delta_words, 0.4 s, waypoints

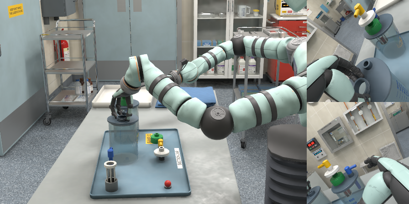R -15 439 1533, -34 24 -91, -94 0 35, 81, tips 13 -31 89, 18 110 90, 3 110 91. L -108 456 1280, 0 100 0, 74 0 -67, 31, tips 10 -15 104, 20 -57 105, 3 -61 105. Base. Camera 620, -1 30 95, 100 2 0

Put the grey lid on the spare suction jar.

R right 0t500500500i500500500 L left 2 up 18 near 8 tipaway 1 tipleft 3 open 23t503512500i499485500m500486500 B500500500
